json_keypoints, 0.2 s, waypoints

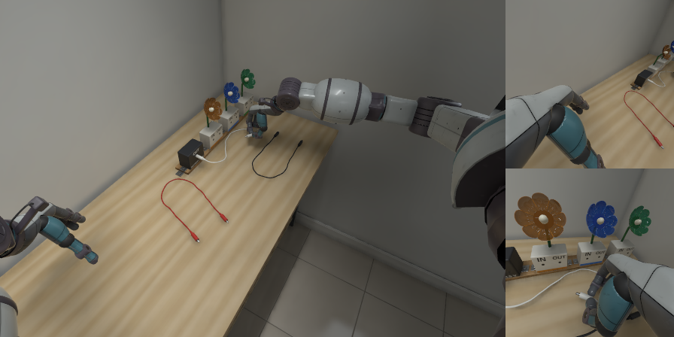R 713 -539 53, 7 33 -94, 80 -59 -15, 0, tips 24 43 133, 27 67 136, 9 56 78. L 804 132 180, -33 -33 -88, -90 38 20, 119, tips 22 14 152, 30 -130 154, 6 -130 154. Base. Camera 309 264 795, 31 -62 -72, -88 -48 4
{"right": {"points": [704.5, -578.8, 165.5, 705.4, -533.1, 54.2, 721.3, -544.9, 51.3], "thumb": [23.8, 42.9, 133.4], "index": [27.4, 66.6, 136.2], "middle": [8.9, 55.9, 78.4]}, "left": {"points": [843.9, 172.1, 286.1, 741.1, 158.6, 194.0, 866.6, 105.4, 166.7], "thumb": [21.5, 13.6, 151.9], "index": [29.9, -129.6, 153.6], "middle": [5.8, -130.1, 154.5]}, "base": [0.0, 0.0, 0.000]}

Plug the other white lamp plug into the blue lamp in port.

{"right": {"points": [706.7, -588.2, 167.4, 717.0, -541.9, 56.7, 728.1, -558.0, 52.8], "thumb": [26.9, 61.2, 123.6], "index": [31.7, 48.4, 123.9], "middle": [8.9, 55.4, 78.4]}, "left": {"points": [844.0, 172.2, 285.6, 741.2, 158.7, 193.6, 866.6, 105.4, 166.1]}}
